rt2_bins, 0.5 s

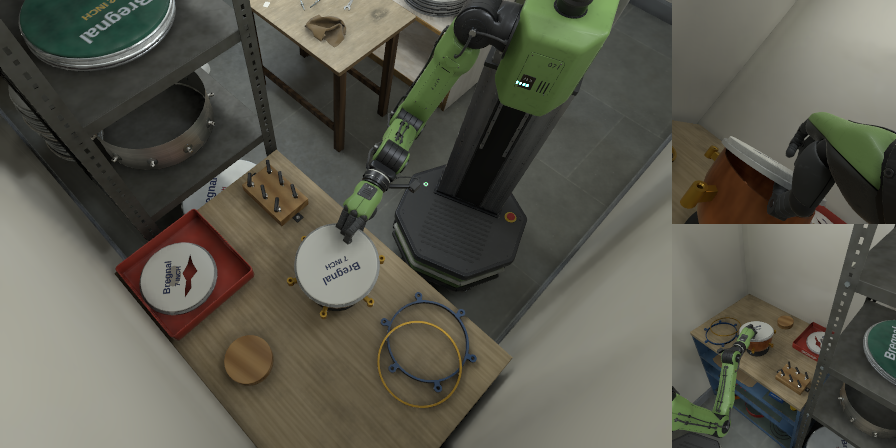R 613 -241 157, 71 -7 -71, 70 -7 71, 19, tips 17 23 107, 17 70 108, 7 44 74, -10 40 66. Base. Camera 1028 -81 1116, -41 -19 -89, -43 90 0

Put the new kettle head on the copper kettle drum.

0 121 129 122 128 128 131 203 127 130 128 128 128 128 128 128 128 128 128 128 128 128 128
